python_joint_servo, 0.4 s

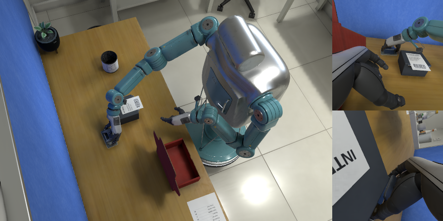R joints 72 11 -58 39 86 -46 -93, 705 -89 26, 50 -1 -86, 2 100 0, 54, tips 15 -1 125, 15 93 126, 6 43 74. L joints 14 12 -42 138 -1 -76 77, 401 -24 137, 14 -74 -66, -98 -20 1, 49, tips 15 -3 124, 15 -90 126, 6 -44 74. Torso joints 240. Base. Camera 800 524 1600, -24 -35 -90, -89 46 6
right.servo_j([1.250, 0.193, -1.014, 0.678, 1.508, -0.806, -1.617])
right.gripper.move(0.054)
right.move_thumb(0.015, -0.001, 0.125)
right.move_index(0.015, 0.093, 0.126)
right.move_middle(0.006, 0.043, 0.074)
left.servo_j([0.249, 0.211, -0.738, 2.413, -0.018, -1.326, 1.349])
left.gripper.move(0.049)
left.move_thumb(0.015, -0.003, 0.124)
left.move_index(0.015, -0.090, 0.126)
left.move_middle(0.006, -0.044, 0.074)
torso.move(0.240)
base.move(0.000, 0.000, 0.000)

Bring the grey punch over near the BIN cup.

right.servo_j([1.252, 0.188, -1.013, 0.667, 1.510, -0.807, -1.623])
right.gripper.move(0.033)
right.move_thumb(0.016, 0.009, 0.126)
right.move_index(0.016, 0.084, 0.127)
right.move_middle(0.006, 0.044, 0.070)
left.servo_j([0.250, 0.211, -0.738, 2.412, -0.017, -1.326, 1.349])
left.move_index(0.015, -0.091, 0.126)
